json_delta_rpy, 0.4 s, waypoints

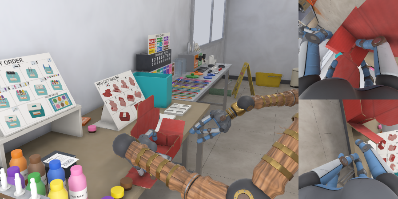R 587 -208 798, 71 39 -58, 60 -76 23, 0, tips 0 22 165, 41 5 191, -1 41 191, -40 3 191. L 707 118 814, 5 -84 -54, 0 54 -84, 98, tips 0 45 178, 78 1 182, 0 -73 179, -74 3 183. Base. Camera 265 1083 1377, 40 -87 -29, -91 -42 0

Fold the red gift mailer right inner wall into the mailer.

{"right": {"position": {"x": 7.6, "y": 3.7, "z": -2.3}, "thumb": {"thumb_x": 0.0, "thumb_y": 7.6, "thumb_z": -6.2}, "index": {"index_x": -8.5, "index_y": 0.0, "index_z": -0.9}, "middle": {"middle_x": 0.0, "middle_y": -8.2, "middle_z": -1.0}, "ring": {"ring_x": 8.0, "ring_y": 0.0, "ring_z": -0.8}}, "left": {"position": {"x": -0.3, "y": 1.4, "z": -3.1}, "rotation": {"roll": -0.8, "pitch": 0.5, "yaw": 0.0}, "grip": 0.53, "thumb": {"thumb_x": 0.0, "thumb_y": 5.5, "thumb_z": 0.9}, "index": {"index_x": -4.1, "index_y": 0.2, "index_z": 0.6}, "middle": {"middle_x": 0.0, "middle_y": 0.4, "middle_z": -0.5}, "ring": {"ring_x": 4.4, "ring_y": -0.8, "ring_z": 0.1}}}
